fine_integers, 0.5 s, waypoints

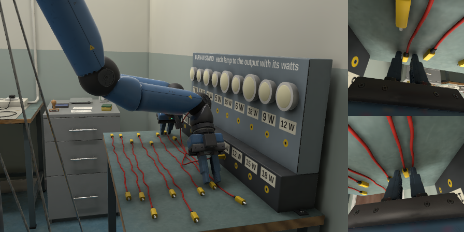R 512 -206 21, -1 -59 -81, 100 -2 0, 21. L 518 336 18, 0 59 -81, -100 0 0, 21. Base. Camera 186 -963 361, 27 94 -20, 96 -27 3
51156,-20621,2081,18795,18472,-6063,2070,51774,33594,1830,-18584,18648,6056,2083,0,0,0

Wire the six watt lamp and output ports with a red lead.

51143,-20756,1752,18704,18545,-6036,0,51885,33485,1763,-18576,18654,6080,0,-12,-4,0
